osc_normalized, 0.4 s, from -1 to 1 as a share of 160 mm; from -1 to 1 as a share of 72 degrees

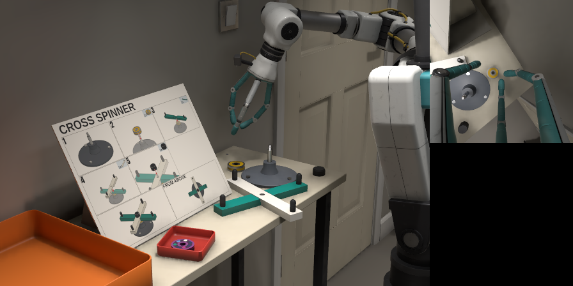R 571 -151 929, 37 17 -91, 43 -90 1, 45, tips 0 -60 200, 11 6 199, -12 7 200. Base. Camera -398 1278 1476, 56 -76 -33, -81 -59 -1

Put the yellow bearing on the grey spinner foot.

[0.012, -0.024, -0.290, 0.013, -0.013, -0.072, 0.48, 0.000, 0.000, 0.000, 0.000, 0.000, 0.000, 0.000, 0.000, 0.000, 0.000, 0.000, 0.000]
